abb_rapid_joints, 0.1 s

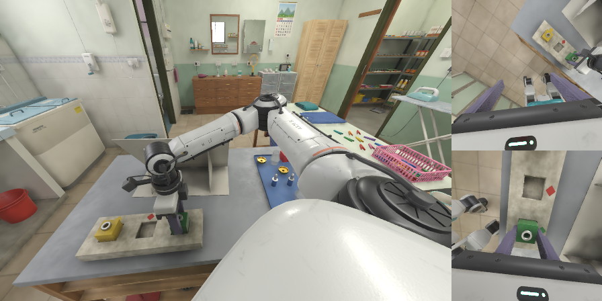R joints 96 46 -106 113 -91 78 22, 413 -190 68, 0 0 -100, 70 -71 0, 50. L joints 141 23 -111 83 -45 98 -126, 426 112 391, 0 0 -100, 0 -100 0, 128. Torso joints 368. Base. Head -52 34. Camera 125 -69 535, 51 -65 -57, -78 -62 0
T_ROB_R: MoveAbsJ [95.8,46.2,-105.5,113.4,-90.9,78.0,22.3], vmax, fine, tool0;
T_ROB_R: g_MoveTo 49.8;
T_ROB_L: MoveAbsJ [140.6,22.6,-111.2,82.6,-44.9,98.0,-125.7], vmax, fine, tool0;
T_ROB_L: g_MoveTo 128.0;
Set_torso [367.5];
Set_base [0.0,0.0,0.0];
Set_head [-51.6,34.4];

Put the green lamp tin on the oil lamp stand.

T_ROB_R: MoveAbsJ [95.3,46.2,-105.8,113.3,-91.5,77.5,22.4], vmax, fine, tool0;
T_ROB_R: g_MoveTo 41.7;
Set_head [-51.5,34.4];
